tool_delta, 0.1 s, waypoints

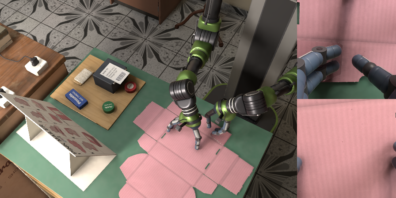R 100 1169 583, -19 96 -19, -77 -3 63, 120, tips 0 -69 146, 12 68 146, -12 68 147. L 223 1151 614, -31 94 -17, -75 -14 64, 14, tips 0 16 145, 12 -15 147, -12 -16 147. Base. Camera 1989, -3 83 55, 100 4 0

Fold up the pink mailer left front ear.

R495501514499499500485t500502501i500498500m500494501 L514492466479498496499t500501500i500500500m500503500 B500500500
